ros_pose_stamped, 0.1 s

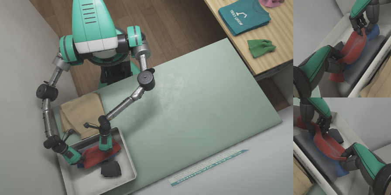R 727 -225 85, 6 8 -99, 81 58 10, 1, tips 14 42 123, 17 59 126, 2 58 125, -12 51 122, -27 53 109. L 691 -81 80, 8 -7 -99, -98 20 -9, 7, tips 20 -40 123, 22 -62 126, 4 -61 125, -12 -56 121, -27 -58 109. Base. Camera 757 194 1206, -29 2 -96, 15 99 -2
right_pose: {position: {x: 0.7271, y: -0.2255, z: 0.0847}, orientation: {x: 0.456, y: 0.889, z: 0.050, w: 0.008}}
right_gripper: {position: 0.0014}
right_thumb: {thumb_x: 0.0137, thumb_y: 0.0418, thumb_z: 0.1227}
right_index: {index_x: 0.0175, index_y: 0.0587, index_z: 0.1258}
right_middle: {middle_x: 0.0020, middle_y: 0.0576, middle_z: 0.1252}
right_ring: {ring_x: -0.0121, ring_y: 0.0509, ring_z: 0.1220}
right_little: {little_x: -0.0271, little_y: 0.0527, little_z: 0.1093}
left_pose: {position: {x: 0.6905, y: -0.0811, z: 0.0799}, orientation: {x: -0.630, y: 0.775, z: -0.050, w: 0.008}}
left_gripper: {position: 0.0068}
left_thumb: {thumb_x: 0.0196, thumb_y: -0.0400, thumb_z: 0.1234}
left_index: {index_x: 0.0223, index_y: -0.0624, index_z: 0.1258}
left_middle: {middle_x: 0.0036, middle_y: -0.0612, middle_z: 0.1249}
left_ring: {ring_x: -0.0121, ring_y: -0.0558, ring_z: 0.1214}
left_little: {little_x: -0.0271, little_y: -0.0579, little_z: 0.1090}
base: {forward: 0.0000, left: 0.0000, turn_left: 0.000}

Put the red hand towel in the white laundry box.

right_pose: {position: {x: 0.7173, y: -0.2286, z: 0.0711}, orientation: {x: 0.457, y: 0.889, z: 0.028, w: -0.003}}
right_gripper: {position: 0.0000}
right_thumb: {thumb_x: 0.0194, thumb_y: 0.0716, thumb_z: 0.1068}
right_index: {index_x: 0.0194, index_y: 0.0374, index_z: 0.1169}
right_middle: {middle_x: 0.0047, middle_y: 0.0474, middle_z: 0.1208}
right_little: {little_x: -0.0272, little_y: 0.0526, little_z: 0.1093}
left_pose: {position: {x: 0.6805, y: -0.0837, z: 0.0674}, orientation: {x: -0.628, y: 0.777, z: -0.031, w: -0.009}}
left_gripper: {position: 0.0000}
left_thumb: {thumb_x: 0.0200, thumb_y: -0.0709, thumb_z: 0.1072}
left_index: {index_x: 0.0203, index_y: -0.0421, index_z: 0.1178}
left_middle: {middle_x: 0.0041, middle_y: -0.0526, middle_z: 0.1212}
left_ring: {ring_x: -0.0122, ring_y: -0.0529, ring_z: 0.1202}
base: {forward: 0.0002, left: -0.0001, turn_left: 0.000}
